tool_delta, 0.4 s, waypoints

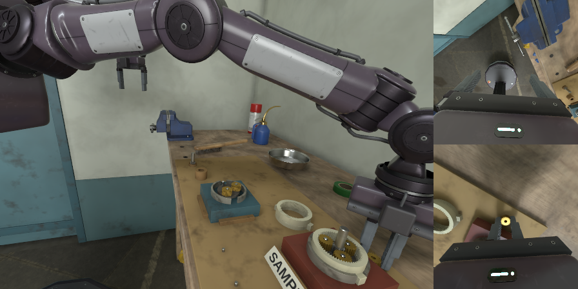R 279 259 248, 0 100 0, 78 0 -62, 20. L -363 51 879, 0 100 0, 94 0 -33, 110. Base. Camera 291, 2 31 95, 100 -6 0

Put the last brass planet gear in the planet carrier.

R499500493500501500480 L500500500 B500500500
